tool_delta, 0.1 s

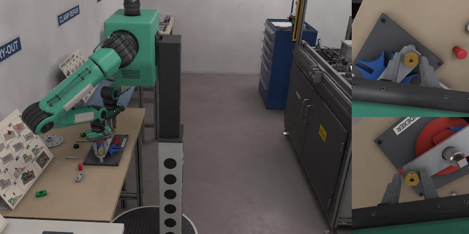R -346 941 1834, 1 100 0, -45 1 -89, 35. L -362 939 1578, 1 100 1, -90 1 -43, 35. Base. Camera 1009, 0 43 90, 100 -1 0

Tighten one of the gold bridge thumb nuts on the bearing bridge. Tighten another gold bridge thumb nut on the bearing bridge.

R500500500500500449500 L501499500500500446500 B500500500
